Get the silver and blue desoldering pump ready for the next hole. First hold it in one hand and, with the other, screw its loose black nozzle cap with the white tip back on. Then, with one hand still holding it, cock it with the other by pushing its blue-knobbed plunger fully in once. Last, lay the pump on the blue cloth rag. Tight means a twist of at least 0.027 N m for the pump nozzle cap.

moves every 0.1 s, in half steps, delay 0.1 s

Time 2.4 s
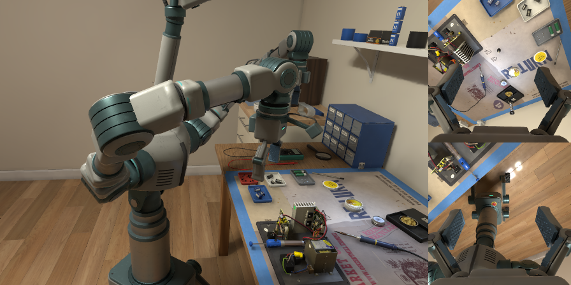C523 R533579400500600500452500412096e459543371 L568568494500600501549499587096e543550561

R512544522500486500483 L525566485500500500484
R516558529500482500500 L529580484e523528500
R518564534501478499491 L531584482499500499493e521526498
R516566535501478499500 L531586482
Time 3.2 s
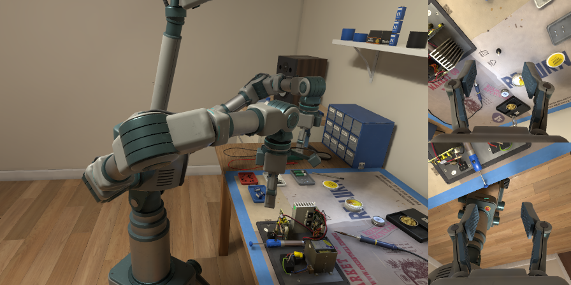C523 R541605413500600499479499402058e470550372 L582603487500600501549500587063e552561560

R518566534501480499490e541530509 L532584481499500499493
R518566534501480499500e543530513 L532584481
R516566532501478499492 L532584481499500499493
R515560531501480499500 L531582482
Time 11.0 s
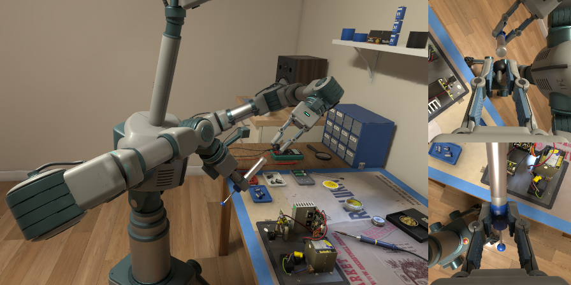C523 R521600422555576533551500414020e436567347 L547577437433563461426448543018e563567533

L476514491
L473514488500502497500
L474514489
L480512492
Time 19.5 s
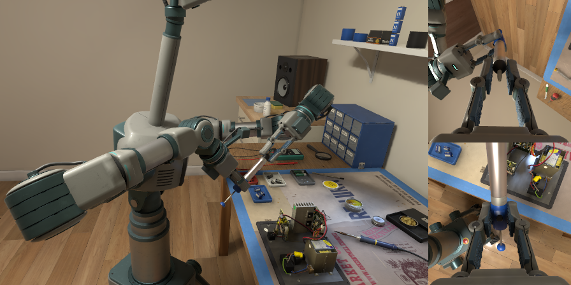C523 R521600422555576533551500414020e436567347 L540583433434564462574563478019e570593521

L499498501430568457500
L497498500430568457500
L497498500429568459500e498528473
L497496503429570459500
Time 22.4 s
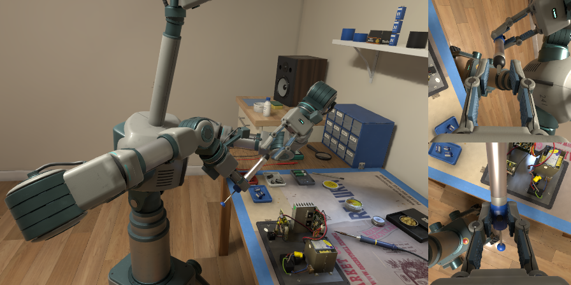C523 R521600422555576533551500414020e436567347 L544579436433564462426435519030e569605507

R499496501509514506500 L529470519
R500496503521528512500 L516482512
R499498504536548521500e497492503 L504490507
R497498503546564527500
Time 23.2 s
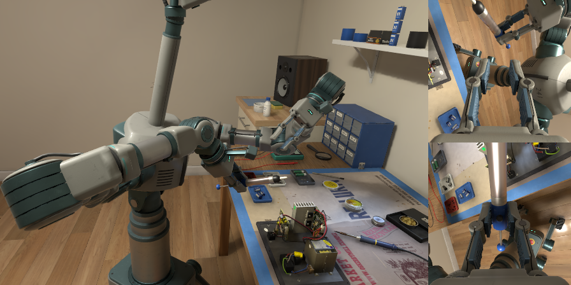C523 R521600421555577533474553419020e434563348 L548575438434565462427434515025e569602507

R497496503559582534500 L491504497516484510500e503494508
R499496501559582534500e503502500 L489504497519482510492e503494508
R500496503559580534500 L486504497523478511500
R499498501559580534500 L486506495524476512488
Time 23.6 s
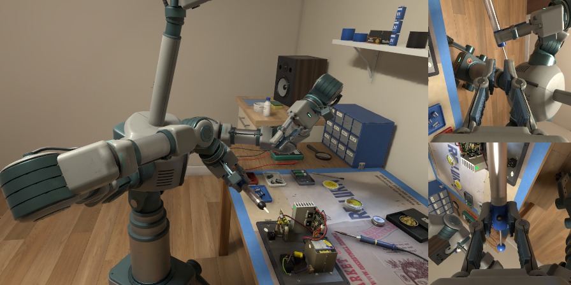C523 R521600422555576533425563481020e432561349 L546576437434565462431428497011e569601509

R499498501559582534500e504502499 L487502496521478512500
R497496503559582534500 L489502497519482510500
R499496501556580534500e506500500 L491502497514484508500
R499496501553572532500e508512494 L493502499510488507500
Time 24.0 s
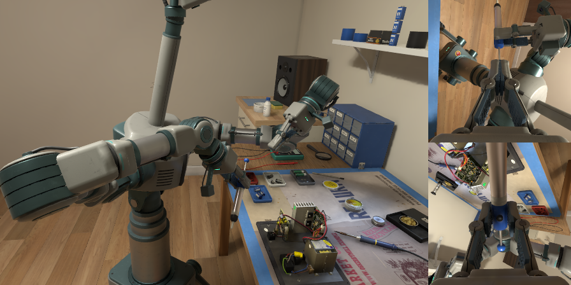C523 R521600422556576533423533555020e432561350 L543577435435566462439425474000e569601510

R500496503543558525500 L496500501507492504500
R499498501529542516500 L496498501506496503500
R497496503513522510500
R497498503
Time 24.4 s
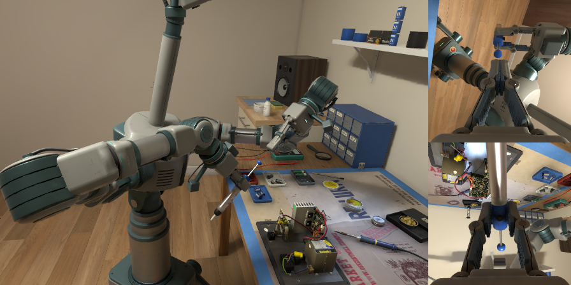C523 R521600422556576533448501586020e432561349 L543578435435566462443425467000e570601511

R500498503500500500500
hold
R499496501 L497500500
L490508496
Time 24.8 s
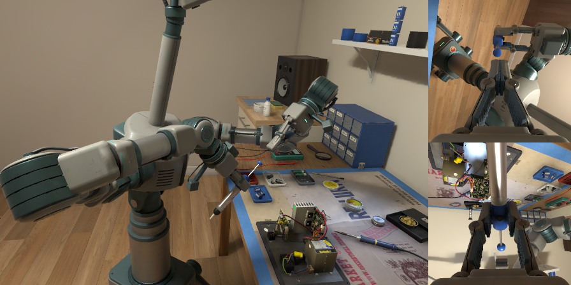C523 R521600422556576533449500586020e432561350 L543578435435566462443425467000e570601511

L481518493
L474528489499498501500
L471532486
L471528486497500500500
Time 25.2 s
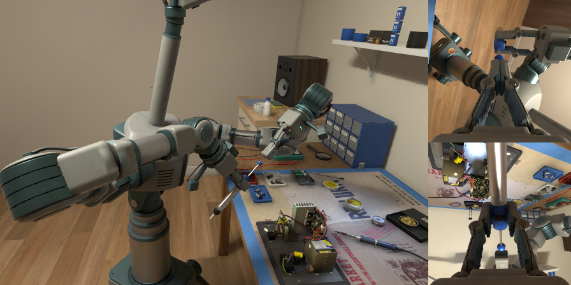C523 R521600422556576533449500586020e432561349 L538583433435565461444424467000e570604510

L471524486
L473522488
L471524486
L470526485
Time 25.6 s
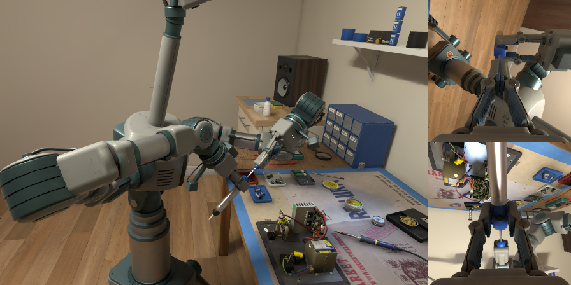C523 R521600421555577532449500586020e432561349 L533589430435565461444424467000e569609509

L467526485
L470524485
L473520488501500499500
L479518490
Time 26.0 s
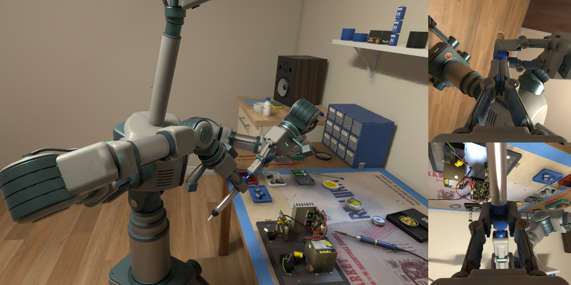C523 R520601421554577532449500586020e432561349 L529593427435565461444424467000e568612508

L481514493501502499500
hold
hold
L494502500
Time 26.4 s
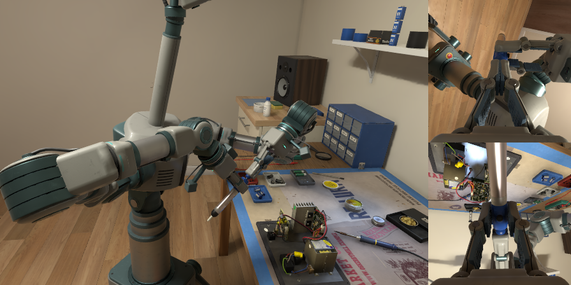C523 R520601421554578532449500586020e432561349 L528594427436566461443425467000e568612507

L503492506
L516478512
R504490501 L530466521501500499516
R504496490494494500500 L542454529
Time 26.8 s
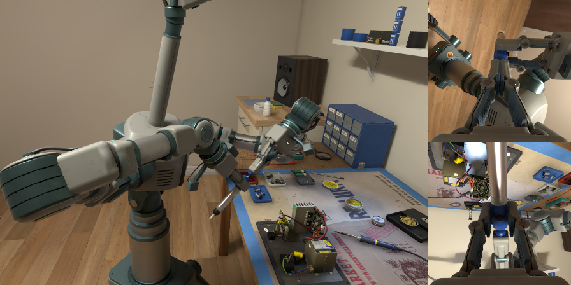C523 R521600421556577533449500586020e432561349 L531591428435566462443425467000e569611507

R508496474486486503500 L542454529500500500540
R517492447476476507500 L533462523
R526490425466466512500 L521474515
R530490412462456513500 L510484510
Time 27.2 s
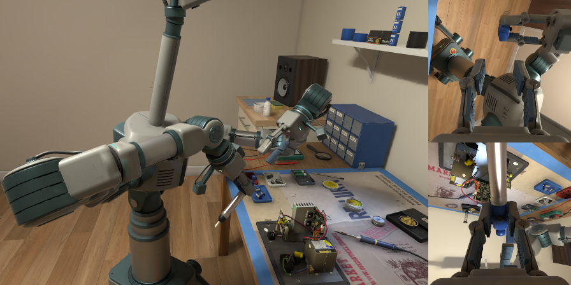C523 R524599412548583529437509577020e434563349 L540582433435566462443425467040e569605509

R529490406462452513500
R531490405463452515500e548496510
R531488405464450518500e554490516
R531488405465448519500e563494519
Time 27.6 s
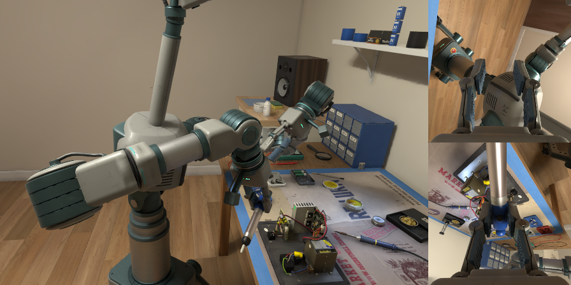C523 R531597391529594520413518545020e442564349 L540582434436566462443425467040e569604510

R531488405469448520500e568498521
R531490408473450519500e570496526
R528490416476452519500e566494530
R519490440482464516500
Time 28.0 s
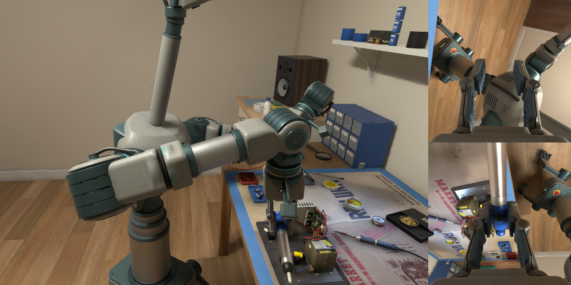C523 R539595368507600506400507500020e458562355 L540582434436566462443425467040e569604510

R511492463487478510500
R505494483493490504500
hold
hold
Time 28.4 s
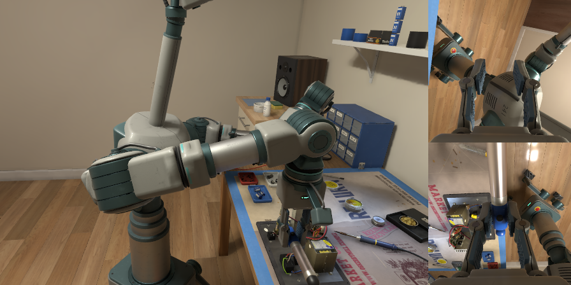C523 R541595363502600502401502490020e462562357 L540582434435566462443425467040e569604510

L499498501
hold
B498502504
B494508511
B490515518
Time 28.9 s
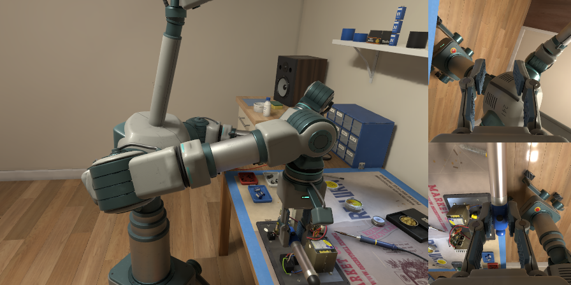C523 R541595363502600501401502489020e463562358 L541582434436566462443425466040e569604511

B487521525
B483526532
B479531539
B475536546
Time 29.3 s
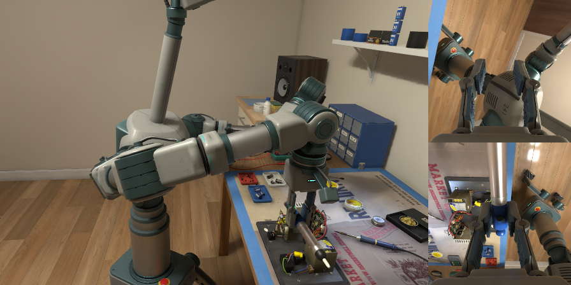C523 R551595385502600502402502480020e475562376 L544582456439566456446425461040e564604540

B471540552
B469544556
B466547561
B464550565
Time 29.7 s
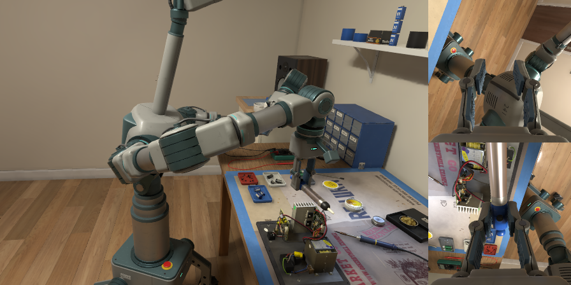C523 R562595428501600502406502465020e490562407 L544582496447566447453425453040e549604584

B461553569
B460555571
B459556573
B458556574
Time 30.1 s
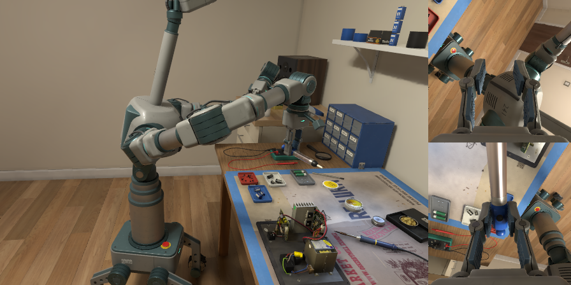C523 R567595477501600502415502448020e499562438 L536582541458566438463425445040e529604622

B458556574
B459556574
B459556572
B460554570
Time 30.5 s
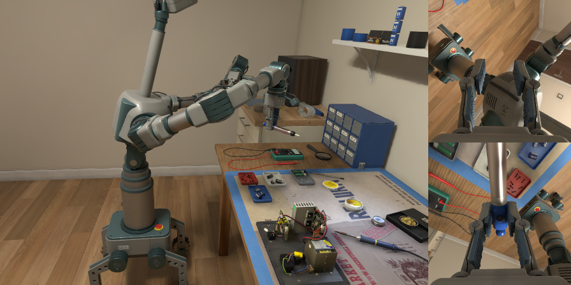C523 R560594537501600502429502430020e502562483 L515582592474566430476425438040e491604669

B462552568
B465548563
R500500492 B467546559
B471541553
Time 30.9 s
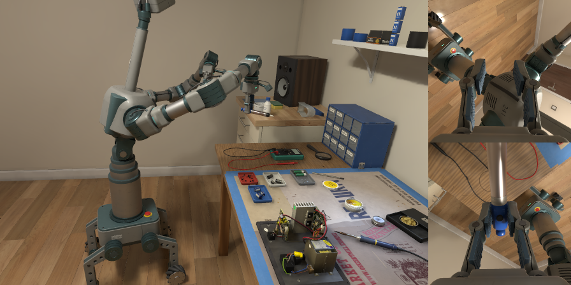C523 R542594590500600502445501416020e497562524 L486582634489566426490425435040e446604704

B474537548
B477533543
B480529537
B484523529
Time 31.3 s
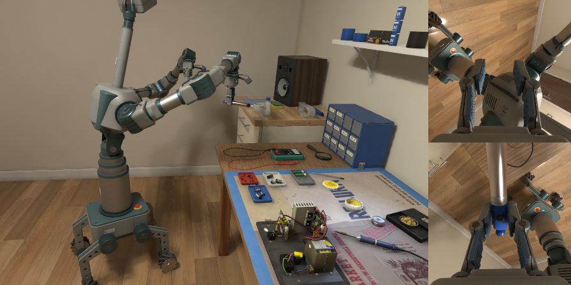C523 R522595624500600502458502409020e488562552 L461582660500566425500425434040e411604722

B489517521
B493511514
B497505507
B502502502
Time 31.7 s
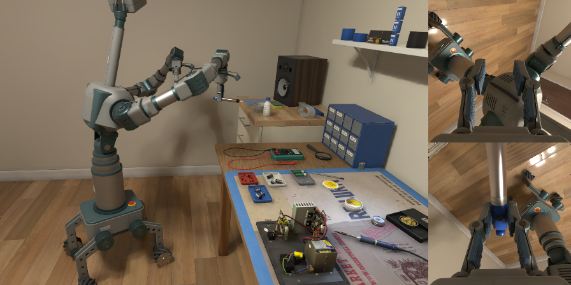C523 R511594640500600502465502406020e482562566 L447582671506566425505425434040e392604730

B509503501
B517507502
B525511503
B532514504
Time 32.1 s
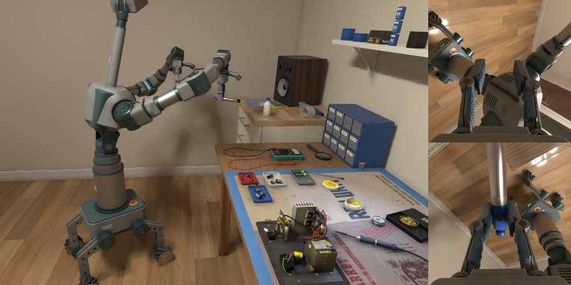C523 R514595644500600503466503406020e486562573 L450581674506567426505425434040e395604736

B539516506
B545518507
B550520507
B555521507
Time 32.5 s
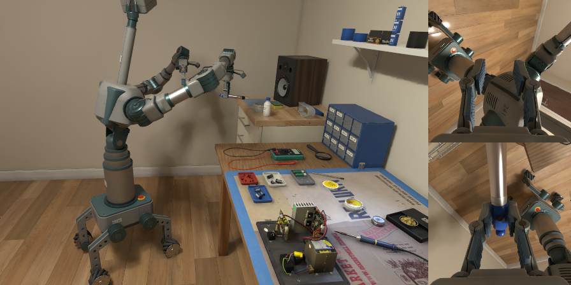C523 R522594661500600502467502406020e494562588 L458582691507566425506425434040e401604749

B559523508
B562525509
B564526510
B564526510
